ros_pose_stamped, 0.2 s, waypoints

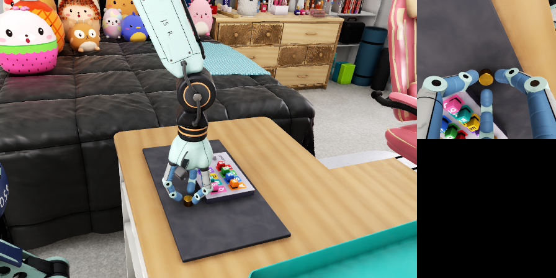R 430 -91 41, -2 0 -100, -50 87 1, 27, tips 0 -21 147, 19 11 147, -18 11 147. Base. Camera 240 -656 517, 33 81 -49, 94 -34 7
pose: {position: {x: 0.4296, y: -0.0906, z: 0.0408}, orientation: {x: 0.258, y: -0.966, z: -0.002, w: 0.008}}
gripper: {position: 0.0266}
thumb: {thumb_x: 0.0000, thumb_y: -0.0210, thumb_z: 0.1465}
index: {index_x: 0.0190, index_y: 0.0110, index_z: 0.1469}
middle: {middle_x: -0.0180, middle_y: 0.0105, middle_z: 0.1469}
base: {forward: 0.0000, left: 0.0000, turn_left: 0.000}

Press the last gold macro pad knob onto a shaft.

pose: {position: {x: 0.4301, y: -0.0908, z: 0.0304}, orientation: {x: 0.258, y: -0.966, z: -0.001, w: 0.007}}
gripper: {position: 0.0136}
thumb: {thumb_x: 0.0000, thumb_y: -0.0137, thumb_z: 0.1430}
index: {index_x: 0.0087, index_y: 0.0046, index_z: 0.1413}
middle: {middle_x: -0.0077, middle_y: 0.0041, middle_z: 0.1413}
base: {forward: 0.0001, left: 0.0000, turn_left: 0.000}
